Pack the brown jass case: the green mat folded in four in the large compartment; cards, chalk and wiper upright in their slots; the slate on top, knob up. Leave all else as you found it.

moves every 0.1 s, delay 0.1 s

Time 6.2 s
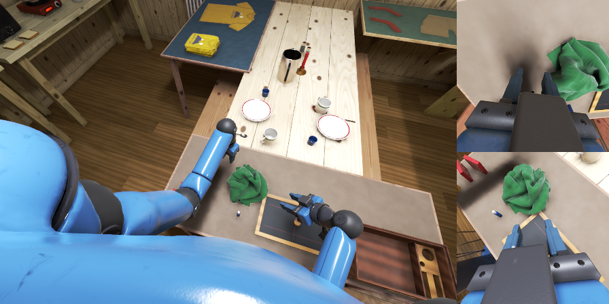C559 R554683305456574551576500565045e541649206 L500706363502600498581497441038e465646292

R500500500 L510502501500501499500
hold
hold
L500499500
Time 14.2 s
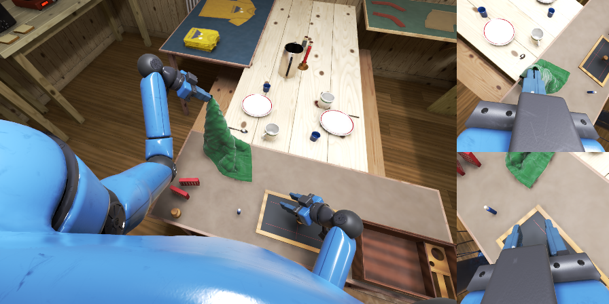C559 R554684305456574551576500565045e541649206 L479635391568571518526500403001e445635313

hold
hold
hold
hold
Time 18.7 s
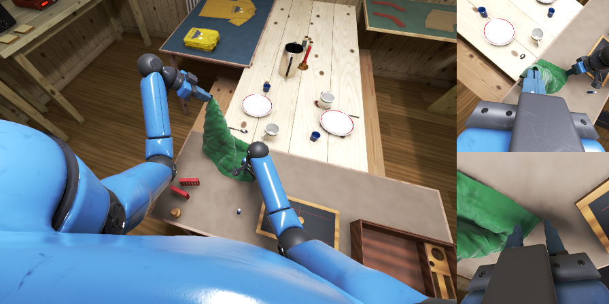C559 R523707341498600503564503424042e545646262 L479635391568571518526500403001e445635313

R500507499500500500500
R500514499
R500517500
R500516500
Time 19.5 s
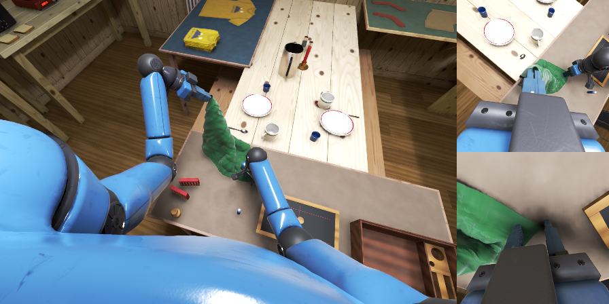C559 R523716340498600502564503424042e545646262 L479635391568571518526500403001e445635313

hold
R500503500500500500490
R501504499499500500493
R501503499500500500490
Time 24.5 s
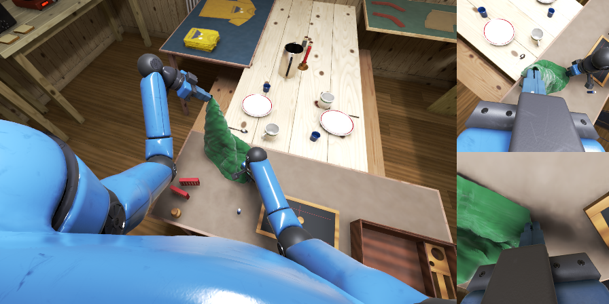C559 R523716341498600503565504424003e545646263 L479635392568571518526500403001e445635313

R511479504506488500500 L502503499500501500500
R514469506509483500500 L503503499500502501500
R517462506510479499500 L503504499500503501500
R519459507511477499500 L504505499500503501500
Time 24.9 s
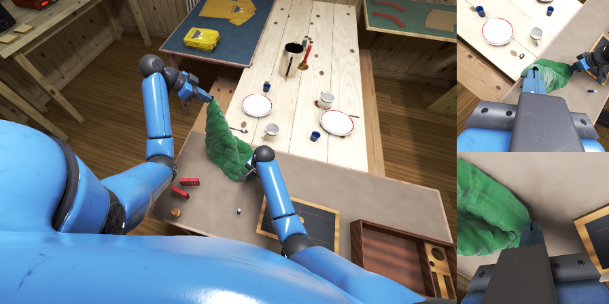C559 R528706342496599513579511440003e547648257 L480636391568571516524500403001e446635313

R520459508511476500500 L504506499500503501500
R521459509512476500500 L504506499500503501500
R523461508511476500500 L504505499500503500500
R525463509511476500500 L505505499500502500500
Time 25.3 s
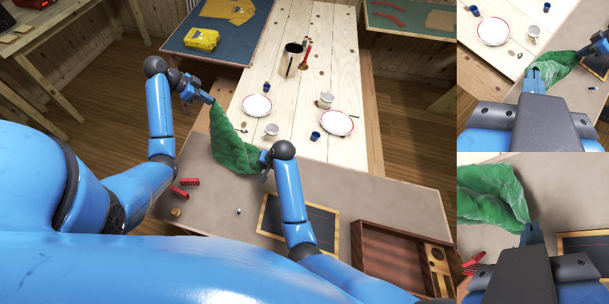C559 R537688346489595527595519475003e551649252 L481639391568572513519500402001e446635313

R527467509511477500500 L505504499500502501500
R530470510511478500500 L506504499500503501500
R532472510510479500500 L506503499500503501500
R533473511510479499500 L506504499500502501500
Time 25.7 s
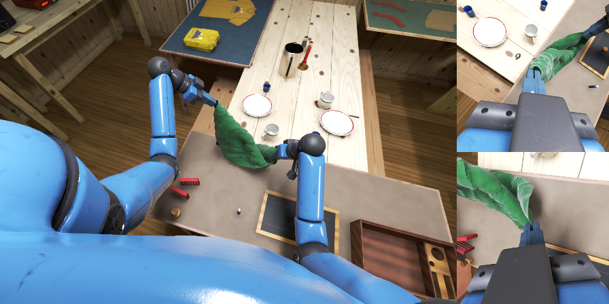C559 R550674350477590537597520511003e555649253 L484641391568573510515500401001e448635314

R533474510510479499500 L506504499500502500500
R533474510510479500500 L506504499500503500500
R533475509510479500500 L506503499500503501500
R533475509510479500500 L506503500500502501500
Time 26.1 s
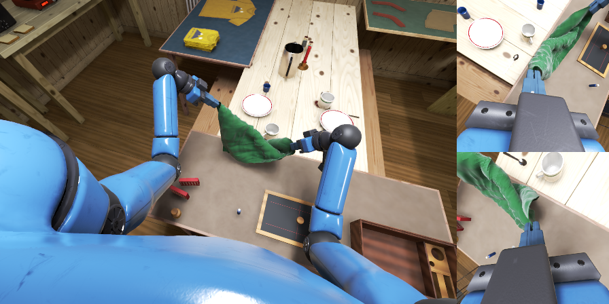C559 R564662355465584541588516544003e562647260 L486643390568573508511500401001e449635314

R533474509510479500500 L507503499500502501500
R533474508510479500500 L507503499500503501500
R531476508510481500500 L506503499
R528479507509483499500 L505502499500502500500
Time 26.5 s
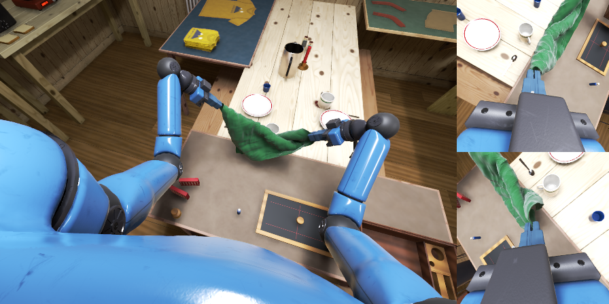C559 R579651358451578540570507571003e573641269 L489644390567574505507500400001e450634315

R520484505506487499500 L503502499
R513489503504491500500 L502501500500501500500
R506494501
hold
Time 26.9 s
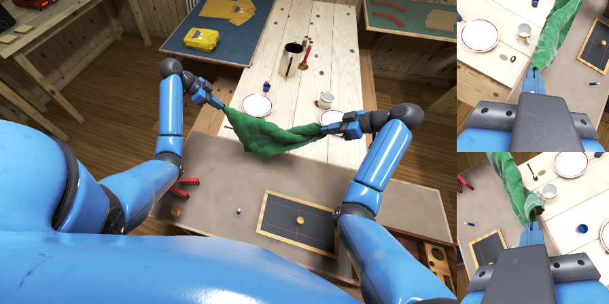C559 R587645360445574537556500583003e581634276 L491645390567574504505500400001e451634315

hold
hold
hold
R500500500
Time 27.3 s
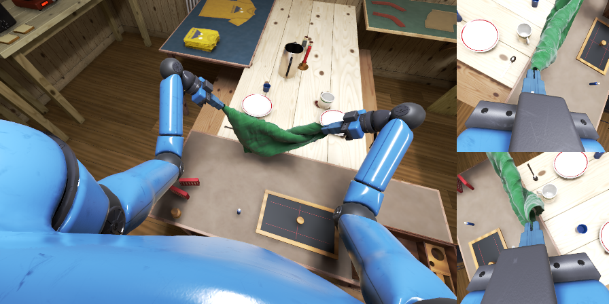C559 R587645360445575537556500583003e582634276 L491645390567574504505500400001e451634315

hold
hold
hold
hold
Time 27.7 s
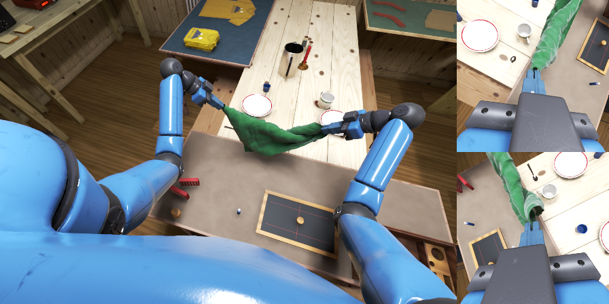C559 R587645360445575537556500583003e582634276 L491645390567574504505500400001e451634315

hold
hold
hold
hold
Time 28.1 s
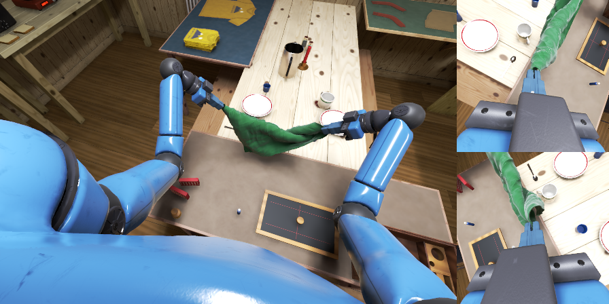C559 R587645360445575537556500583003e582634276 L491645390567574504505500400001e451634315

hold
hold
hold
hold
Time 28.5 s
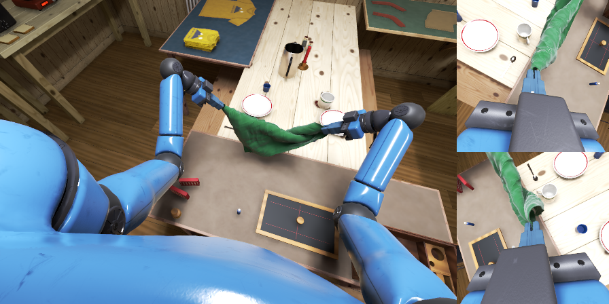C559 R587645360445575537556500583003e582634276 L491645390567574504506500400001e451634315

hold
hold
hold
hold
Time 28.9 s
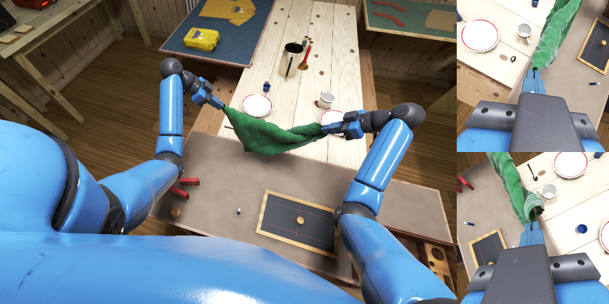C559 R587645360445575537556500583003e582634276 L491645390567574504505500400001e451634315

hold
hold
hold
hold
R504508499500496500500 L498506500500504500500
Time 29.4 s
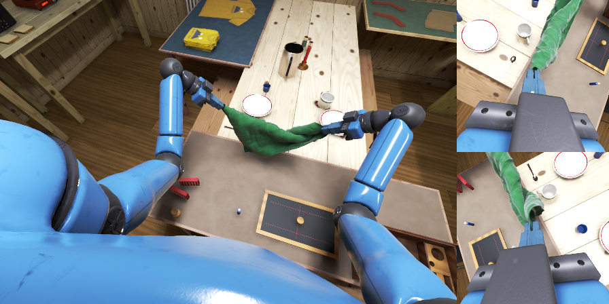C559 R587645360445575537556500583003e582634276 L491645390567574504505500400001e451634315

R508517497500493500500 L496513500500507500500
R508525486500494500500 L495519490500506500500
R505530474500496500500 L495523477500503500500
R501530464501499500500 L495524466
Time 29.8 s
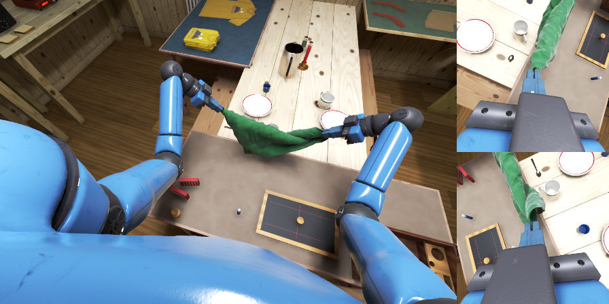C559 R589652358442574533550500587003e583634274 L489650388567574499498500400001e450635314

R498528460501501500500 L495522461500499500500
R496529460 L495523460
R495531462 L495525461500501500500
R495533464499499500500 L495527464500503500500
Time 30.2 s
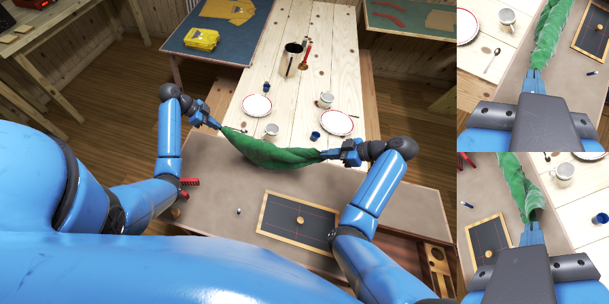C559 R589665342442574534550499587003e577644261 L487661373567574499499500400001e450644299

R495534465499498500500 L495528465500504500500
R494534465500497500500 L495528465500504500500
R494534464500497500500 L495527464500504500500
R494534464500497499500 L495526464500505500500
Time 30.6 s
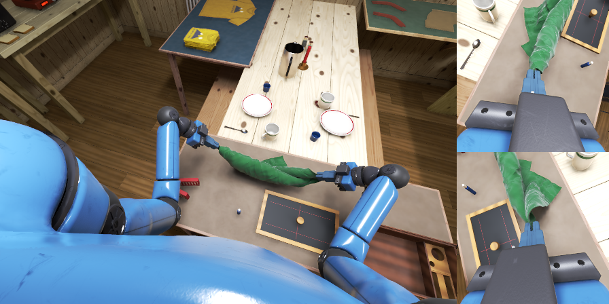C559 R587680326441574532548500588003e570649247 L485673357567574496494500400001e449650282

R494533464500497499500 L495527464499505500500
R494533466499497500500 L495527465499504500500
R495531469499498500500 L495525468500504500500
R497524475500498500500 L496519475500503501500
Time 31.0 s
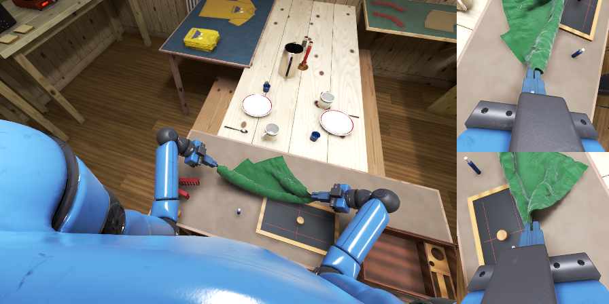C559 R584695311440574529544500590003e562652237 L483685342567574491487500401001e450652268

R497516483 L498513483500502501500
R498508492 L499506491
L499502497
R501500500
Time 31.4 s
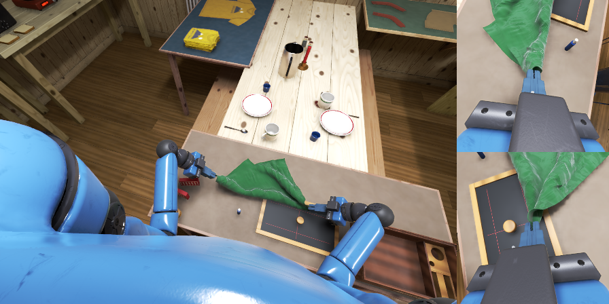C559 R583702303439574529542500591003e559652233 L482691334566575490484500401001e450653260

hold
hold
hold
hold
R500500500500500500527
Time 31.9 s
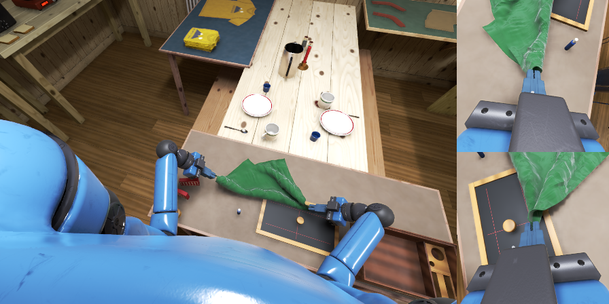C559 R583702303439574528542500591003e559652233 L482691333566575490484500401001e450653260

hold
hold
hold
hold
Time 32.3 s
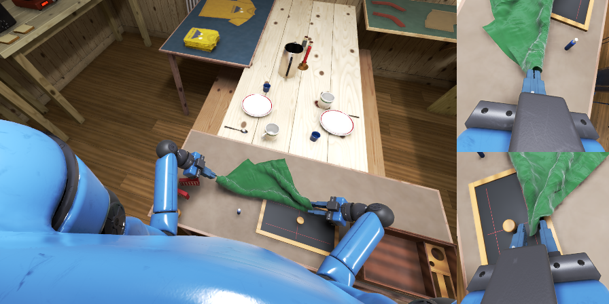C559 R583702303439574528542500591030e559652233 L482691333566575489484500401001e450653260

hold
R502496498
R507490496
R509485501499500498512
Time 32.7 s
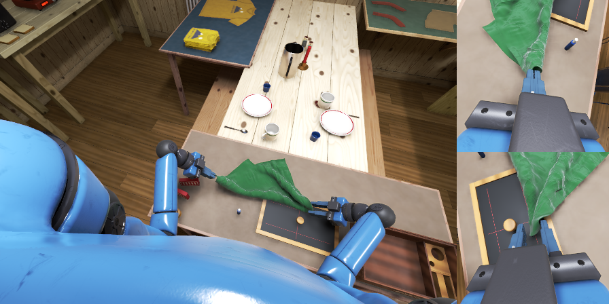C559 R584701302439574528542500591030e559652233 L482691333566575489484500401001e450653260

R506484512497501496500
R498488525495502494500
R490495538494503491500
R484498545494504490500
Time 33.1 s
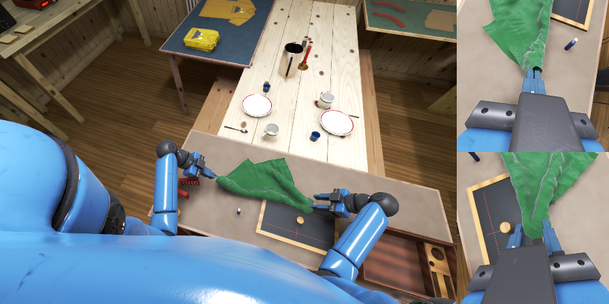C559 R585696310446580525544502590042e561652236 L482691334566575490484500401001e450653260

R482498547493504490500
R483498547493504489500 L500500500
R483498547493504489500
R483498547493505489500
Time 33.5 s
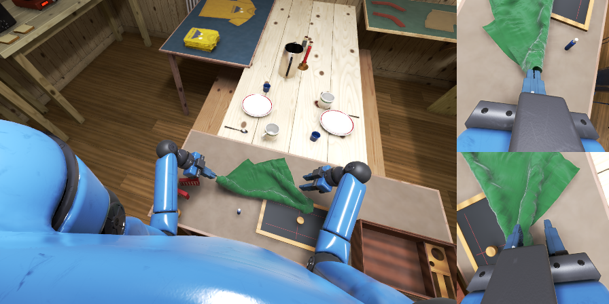C559 R577695330461590519550503587042e563650246 L482691333566575490484500401001e450653260

R483498547493505489500
R484502545493504490500
R485508543494503490500 L500500500500500499500
R486515539495503491500
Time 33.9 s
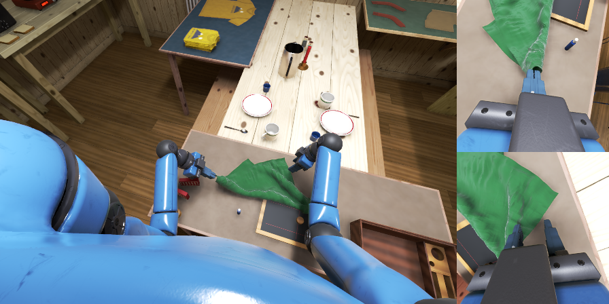C559 R570696350477597510556504583042e564645264 L482691333566575490484500401001e450653260

R489521533495503492500
R493522525496503494500
R496518516498502496500
R498512508499501497500
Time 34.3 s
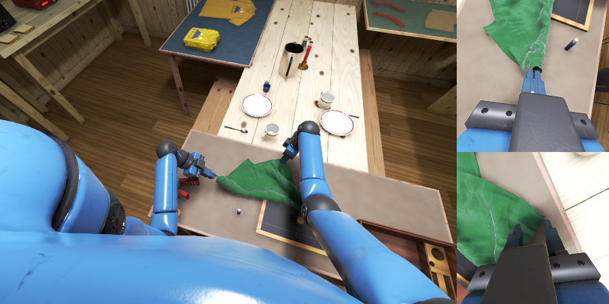C559 R565705364488599504560504580042e561635282 L482691333566574490484500401001e451653260

R499505503500500499500
hold
hold
hold
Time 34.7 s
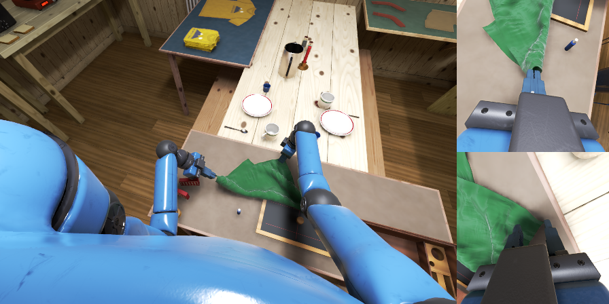C559 R565707365490599504560503580042e561632286 L482691333566574490484500401001e450653260

R501507501500498500500
R501514503500496500500
R501516503500497500500
R501516502500498500500
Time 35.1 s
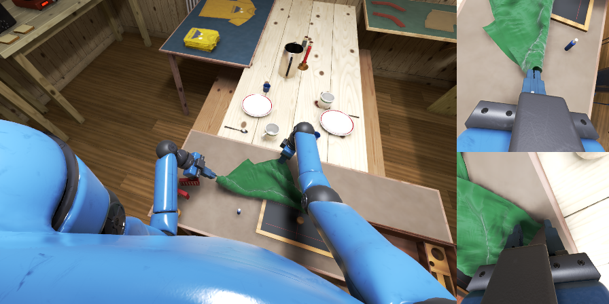C559 R565711366489599503557504582042e561631287 L482691334566574490484500401001e450653260

R501514501
R500512500
R500507500
hold
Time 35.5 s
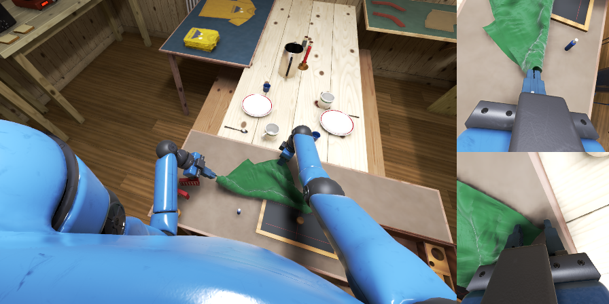C559 R565716367490599503556503583041e562627292 L482691334566574490484500401001e450653260

R500503500500499500460
R500503500500499500460
R499503500500500500460
R499503499500500501462
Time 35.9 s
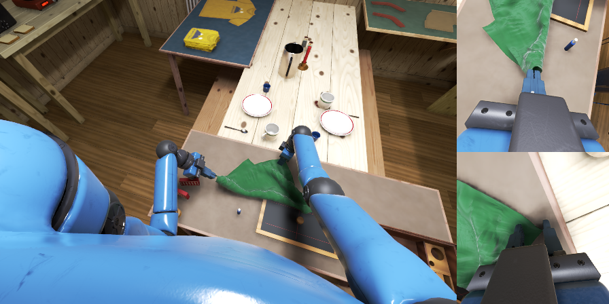C559 R566716367490599503556503583031e562627292 L482691334566574490484500401001e451653260

R500503499
hold
hold
hold
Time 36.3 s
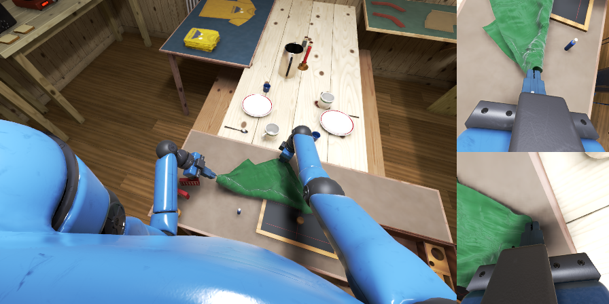C559 R565716367489599503556503583002e562627292 L482691334566574490484500401001e451653260

R501498499 L501496502
R502489499501501502500 L501490506500499500500
R503475500503501504500 L503481510500498500500
R503461500504501505500 L504472513500497500500
